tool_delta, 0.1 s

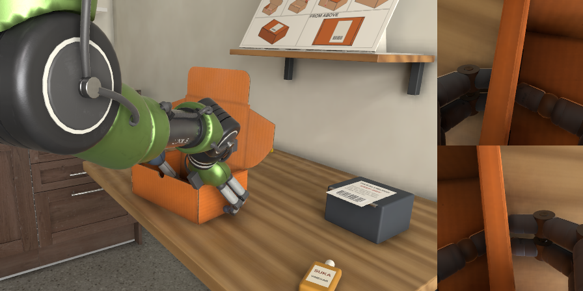R 32 324 706, 41 85 32, 71 -8 -70, 5, tips 0 -17 129, 12 5 129, -12 5 129. L -129 329 860, 25 85 47, 78 11 -62, 5, tips 0 11 126, 12 -11 129, -12 -11 129. Base. Camera 1135, 1 26 97, 100 -3 0

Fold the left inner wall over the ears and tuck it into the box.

R497502502498504500495t500501500i500499500m500499500 L498498502497502501497t500499500i500501500m500501500 B500500500
